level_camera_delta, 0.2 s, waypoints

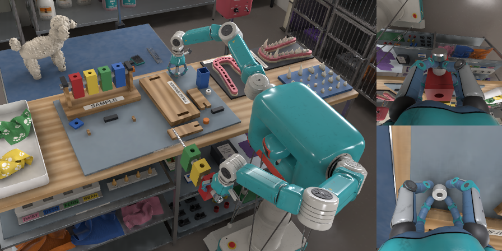R 8 1230 1709, 0 100 1, -3 1 -100, 35, tips 0 -24 122, 25 0 122, 0 24 122, -24 0 122. L 167 1132 842, -14 96 23, -24 19 -95, 36, tips 0 10 121, 10 0 123, 0 -40 122, -40 0 122. Base. Camera 1256, 4 69 73, 100 -6 0

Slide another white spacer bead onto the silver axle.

R500500500500500500505t500497500i501500501m500502501r497500501 L500498500502500501485t502478484i462508462m509541478r542505477 B500500500
